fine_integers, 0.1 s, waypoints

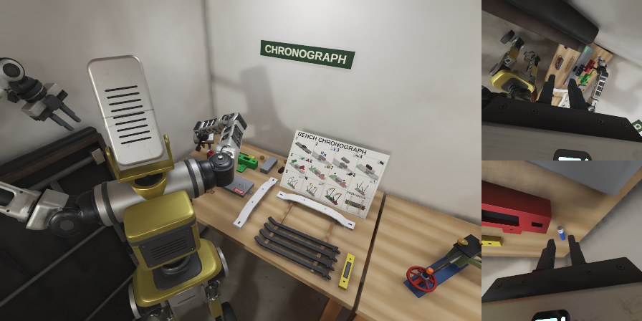R 636 -346 67, 45 -23 -86, 46 89 0, 26. L 330 181 503, 15 -38 -91, 64 -66 38, 26. Base. Camera -547 -17 886, 72 -34 -61, -43 -90 -1
63614,-34627,6728,6193,25496,-1664,2575,32982,18075,50291,25355,9831,77,2625,0,0,0

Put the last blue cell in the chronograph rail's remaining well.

64428,-35100,5127,6218,25495,-1674,2575,32997,18107,50295,25389,9787,158,2625,30,-1,0
